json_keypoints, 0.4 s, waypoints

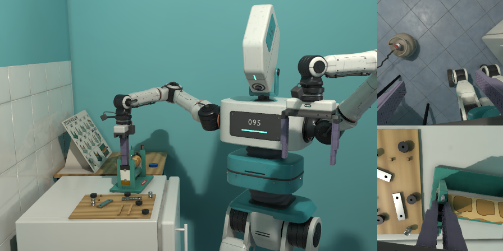R 230 -560 136, 0 0 -100, -91 -40 0, 8. L 353 263 299, 0 0 -100, 0 -100 0, 128. Base. Camera 1494 613 607, -82 -55 -18, -55 83 -1
{"right": {"points": [230.2, -559.8, 255.9, 243.3, -554.0, 135.9, 217.3, -565.5, 135.8]}, "left": {"points": [353.1, 263.3, 418.8, 353.2, 189.2, 298.9, 353.4, 337.2, 298.8]}, "base": [0.0, 0.0, 0.000]}

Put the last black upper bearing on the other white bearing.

{"right": {"points": [230.2, -559.9, 256.1, 250.2, -550.9, 136.1, 210.4, -568.5, 136.1]}, "left": {"points": [353.1, 263.4, 418.9, 353.1, 189.3, 299.0, 353.3, 337.3, 298.9]}, "base": [-0.2, 0.0, 0.000]}
